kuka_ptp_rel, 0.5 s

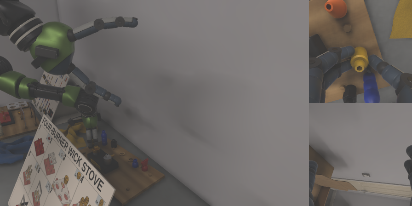R joints 5 13 127 0 -104 0, 651 -272 471, 97 -8 -24, 24 -2 97, 126, tips 0 -75 146, 12 74 147, -12 74 147. L joints -13 17 63 -37 -95 -68, 536 181 39, 0 0 -100, -12 99 0, 19, tips 0 19 146, 12 -17 147, -12 -17 147. Torso joints 826. Base. Camera 632 -698 562, 17 91 -37, 98 -19 0

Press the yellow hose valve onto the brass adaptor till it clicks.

R: PTP_REL {A1 0.00, A2 -0.06, A3 0.15, A4 0.00, A5 -0.05, A6 0.00}
L: PTP_REL {A1 -0.32, A2 -5.11, A3 12.40, A4 0.54, A5 -3.20, A6 3.72}
L: GRIP(0.1)
L: SET_thumb({thumb_x 0.0, thumb_y -28.5, thumb_z -16.6})
L: SET_index({index_x 0.0, index_y 22.1, index_z -11.2})
L: SET_middle({middle_x 0.0, middle_y 25.1, middle_z -12.2})
